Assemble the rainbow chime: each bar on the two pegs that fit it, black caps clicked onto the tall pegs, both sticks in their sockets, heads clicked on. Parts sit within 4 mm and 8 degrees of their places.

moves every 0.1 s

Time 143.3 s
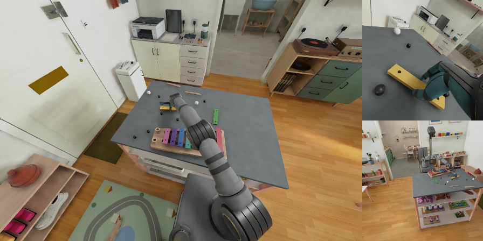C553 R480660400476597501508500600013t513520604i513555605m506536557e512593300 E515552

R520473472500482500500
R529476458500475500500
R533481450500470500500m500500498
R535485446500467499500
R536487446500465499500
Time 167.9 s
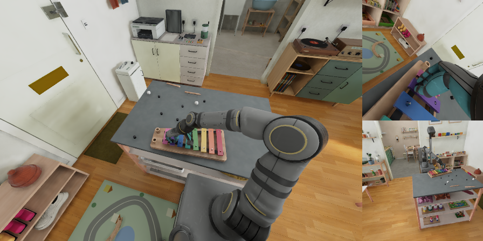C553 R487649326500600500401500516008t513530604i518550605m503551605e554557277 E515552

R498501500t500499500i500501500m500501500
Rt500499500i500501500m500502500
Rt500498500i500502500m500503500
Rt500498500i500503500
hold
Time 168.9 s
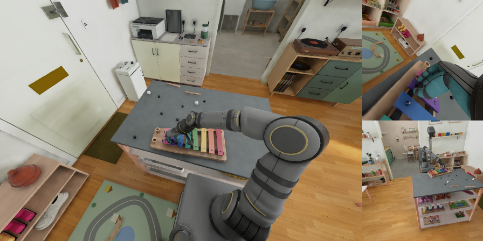C553 R487648326500600500401500516017t512525605i518554605m503555605e554556276 E515552

R497492501
R498491501
R498492500
hold
hold
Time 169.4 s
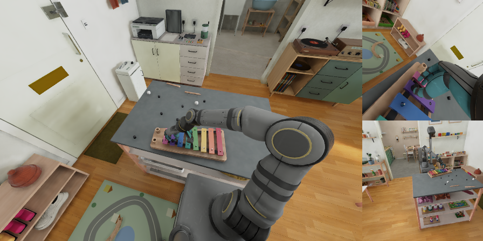C553 R486644327500600500401500516017t512525605i518554605m503555605e553555274 E515552

hold
Rt500502500m501498500
Rt500506500i500496501m501494500
hold
Rt500505500i500495500m500494500
Rt500502499i500497499m500499499
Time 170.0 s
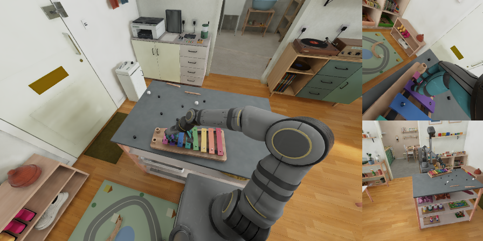C553 R486644327500600500401500516006t513530605i518550606m504548606e553555274 E515552

Rt501507498i500494498m500497499
Rt500501500i500499500m500499500
R498504500t501505498i500496499m500497499
R498508500501500499500t501510496i499494497m500496498
R498511500t501513495i499491497m500495498
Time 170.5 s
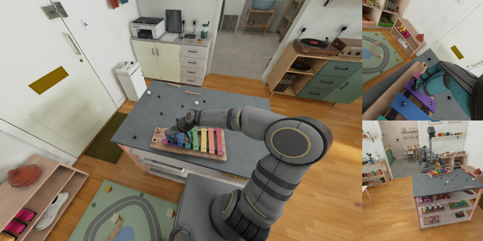C553 R487645327500600500401500516000t513537602i517545604m504544604e553555275 E515552

R498512499t501509497i499494498m500497499
R498514499t501502500i500498500m500501501
R498517499t501501500i500499500
R498517499
R498517499
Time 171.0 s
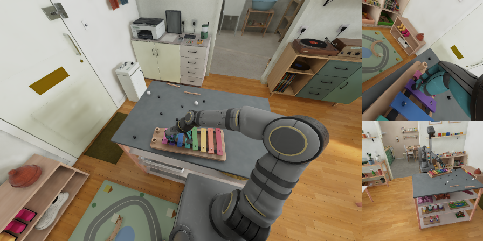C553 R486646328500600501401500516000t513536603i517545605m504543603e552556277 E515552

hold
R498517499499499500500
hold
hold
R498508499
R496498499t500498501i500501500m500504502
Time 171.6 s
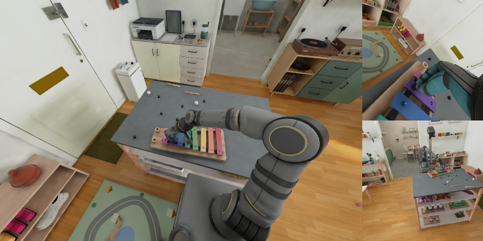C553 R486646328500600501401500515000t513536603i517545605m504543603e552556277 E515552

R487488502t500491502i500507501m500510502
R475480504t500485502i500512501m500511501
R457483509t500486501i500512500m500512500
R443494512
R433505515
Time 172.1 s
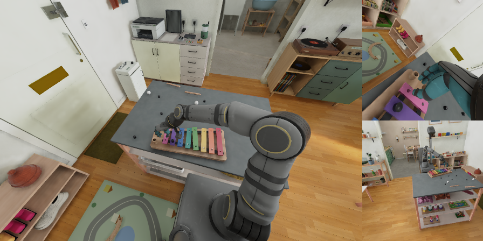C553 R472640331500600500401500515025t513521604i517558605m504558605e546556278 E515552

R430511516
R430513516
R430514516
R430514516
R431516515
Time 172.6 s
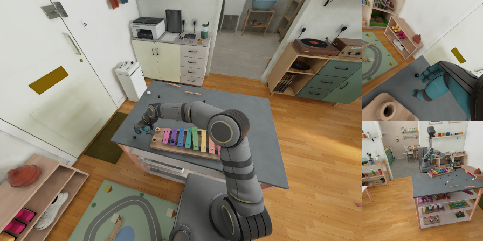C553 R443645338500600500401501515027t513520604i517559605m504559605e526568291 E515552

R438518514
R448520512
R464521508
R479520505
R490514502
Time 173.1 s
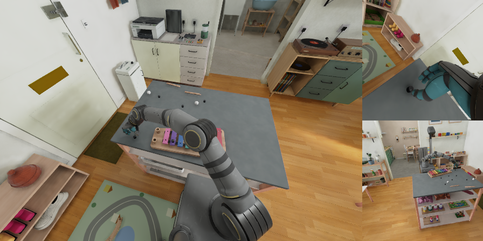C553 R426653342500600500401500515027t513520604i517559605m504559605e510583295 E515552

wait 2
R498502500
hold
R498503500
R498509500
R498516500
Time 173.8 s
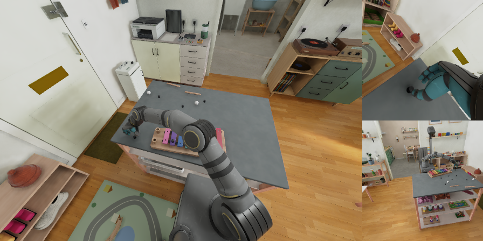C553 R425654342500600500401500515027t513520604i517559605m504559605e509585295 E515552

R498521500
R498521500
R498518500
R498515500
R498510500
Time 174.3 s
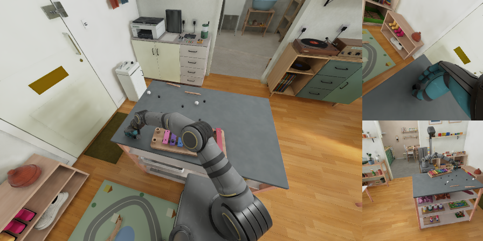C553 R425662342500600500401500515027t513520604i517559605m504559605e508588296 E515552

hold
hold
hold
Rt500503500i500499500m500498500
Rt500505500i500496500m500496500
Rt500505500m500496500
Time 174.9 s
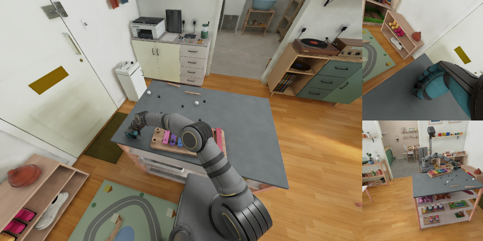C553 R425663342500600500401500515021t513523604i517557605m504557605e508589296 E515552

Rt500504500i500496500m500496500
Rt500504500i500496500m500496500
Rt500504500i500496500m500496500
Rt500504500i500496500m500496500
Rt500504500i500496500m500496500
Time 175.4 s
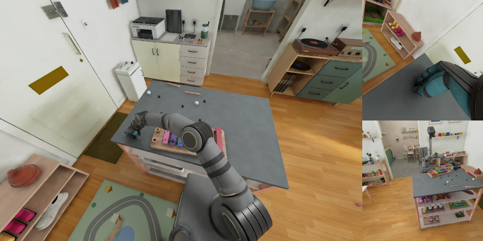C553 R425663342500600500401500515011t513528605i517552605m504551605e508589296 E515552

Rt500499500i500498500m500501500
Rt500504498m500500499
Rt500509497i500497499m500498499
Rt501512496i500495498m500497499
R499500500t501510497i500494498m500496499
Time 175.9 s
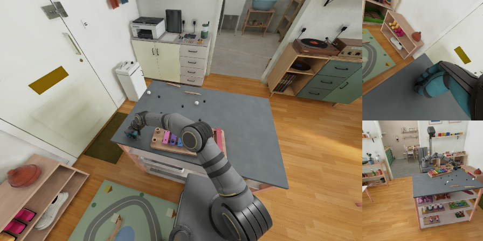C553 R425663342500600500401500515009t513530604i518551605m504552605e508589296 E515552

R499492499
R502482499500498500500
R514473496500494500500
R528468493500490499500
R545471489499487499500
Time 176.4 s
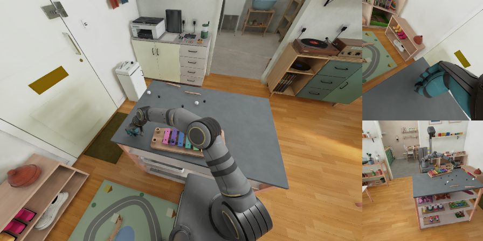C553 R431653341500600501400500508009t513530604i518550605m503551605e513583296 E515552

R554476486499485499500
R561483484499483500500
R563486483500482500500
R564488483500481499500
R564488483499481499500
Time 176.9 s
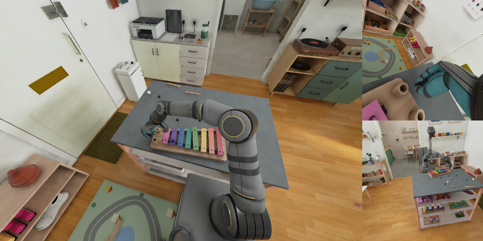C553 R458645334500600501402500483009t513530604i518550605m503551605e535571295 E515552

R564488484499481499500
R564488484499482500500e546486483
R564489483499482499500e543487480
R563491483499483499500e539489479
R557497485499485499500
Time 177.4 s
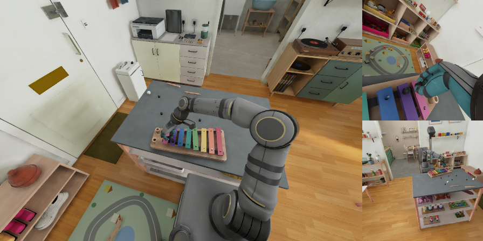C553 R485640327500600501409500458009t513530604i518550605m503551605e552564287 E515552

R548504488499488500500
R531511491499491500500
R517515495
R506512497500497499500
R501507499
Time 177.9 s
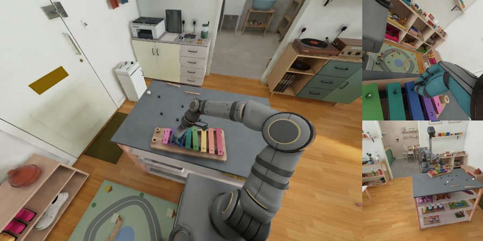C553 R497644324500600500414500449009t513530604i518550605m503551605e559563284 E515552

hold
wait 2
R500502500
R501503500
R501503500t501508498i499494498m500495498
R500504500
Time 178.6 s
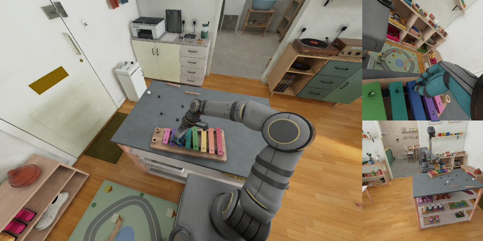C553 R497645324500600500414500448009t513529604i517550605m503551605e559563284 E515552

R499505500
R499506499
R499507499
R499508499
R498508499
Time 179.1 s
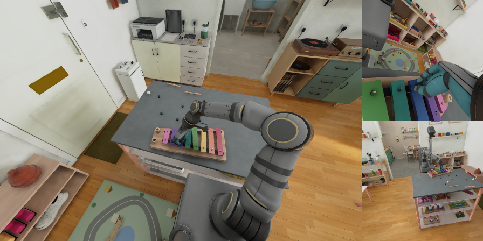C553 R498647324500600500414500448009t513529604i517550605m503550605e559564285 E515552

R498508499
hold
hold
hold
Rt500508498i500495499m500497499
Rt500503499i500498499m500499499
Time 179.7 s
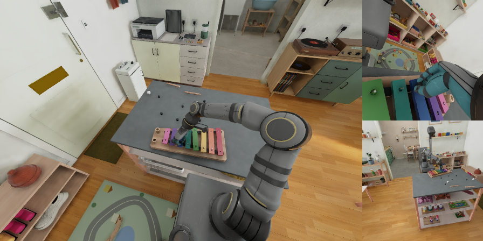C553 R497649324500600500414500448009t513529604i517550605m503550605e559565286 E515552

Rt500499500i500501500m500501500
R499501500t500499500m500501500
Rt500499500i500502500m500502500
Rt500498500i500502500m500502500
Ri500502500m500502500
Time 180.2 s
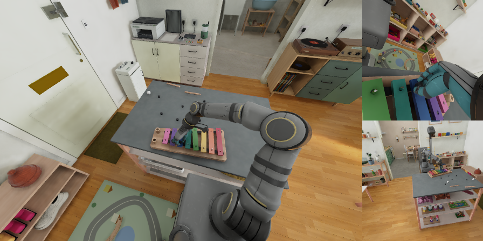C553 R498649325500600500414500448014t513527605i517553605m503553605e559565286 E515552

hold
Rt500498500
R498500499
R498498499
R498496499
R498493499
R498491499
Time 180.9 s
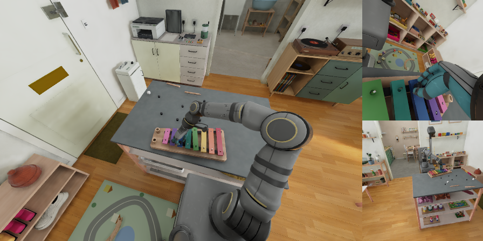C553 R497647324500600500414500448017t513524605i517554605m503554605e559564285 E515552

R497491499
R498494500
hold
hold
hold
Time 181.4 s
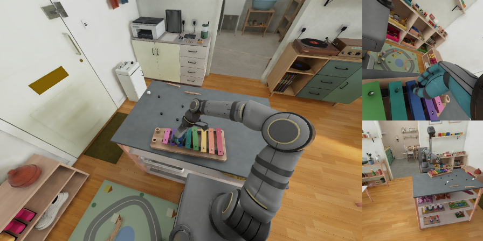C553 R497644325500600500414500448017t513524605i517554605m503554605e559563284 E515552

R498501499t500502500i500499500m500499500
Rt500506500i500496500m500496500
Ri500496500
Rt500505500i500495500m500495500
Rt500502500m500498500
Rt500505498i500497499
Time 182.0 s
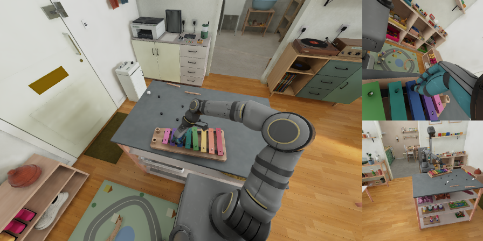C553 R497644324500600500414500448005t513531605i517548605m503549605e559563284 E515552

Rt500501500i500499500m500499500
Rt500503499i500498500
Rt500507498i500495499m501497499
Rt500499500i500499500m500499500
Rt500501500i500499500m500499500
R499503499t501506498i500495498m500498499
R498506499499500500500t500498501i500501500m500500501
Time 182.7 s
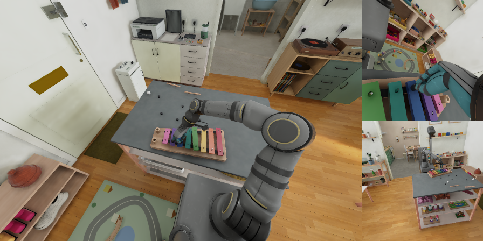C553 R497644324500600500414500448000t513535603i517545605m503546605e559563284 E515552

R498510499m500500501
R498511499
R499511499
R499514499t500498501
hold
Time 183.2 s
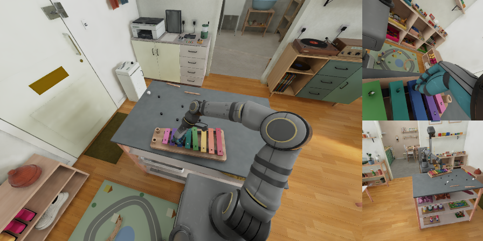C553 R497647325500600500414500449001t513533604i517547605m503547606e559565286 E515552

Rt500498501m500499499
hold
R499511499500500500500i501500501
Rt500497501m501498499
hold
Rt499495501i500502500m501499499
R499505499t499488501i500509500m500506499
R498497500t499481501i501516499m500512499
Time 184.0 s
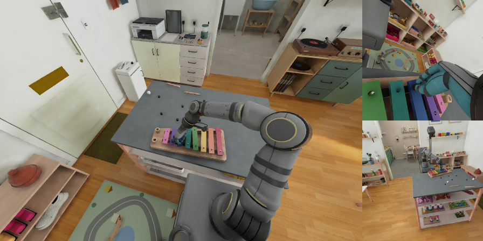C553 R497647325500600500414500449004t513531604i518548605m504549605e559565286 E515552

R494486507500505500500t500480500i500517499m500513499
R489476517500512500500t500492500i499509500m500507501
R481480533500521500500t500501500i499500501m500501501
R473491548500528500500t500505500
R467501557500534500500i500497500
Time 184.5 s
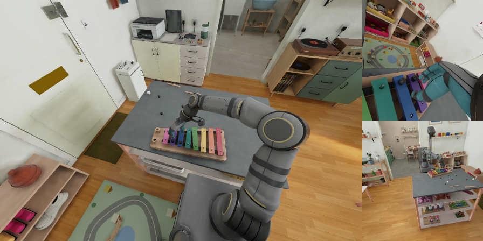C553 R492640334500600500406500467030t512517605i518561606m504559605e556564286 E515552

R466507560500537500500
R466510559501538500500i500499500
R467511558501538500500
R467511558501538500500
R467511558501538500500
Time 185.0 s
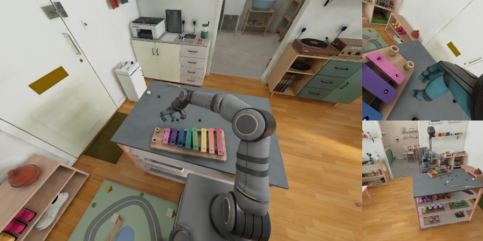C553 R479643360500600499402500521027t513519604i518559606m504559605e543570295 E515552

R467513560501538499500
R466513560501537499500
R468515556501534499500
R472518548502529500500
R479520533502521500500
